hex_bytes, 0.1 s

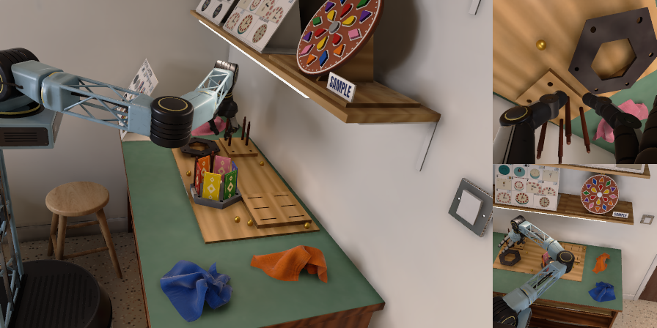R -29 639 1550, 1 97 26, -91 -10 41, 23, tips 0 -24 176, 30 124 157, 0 22 178, -30 125 157. Base. Camera 748, 5 45 89, 99 -12 0

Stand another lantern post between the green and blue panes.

71780C78F8557A3905D8D800800800800800800800800800800800800800800800
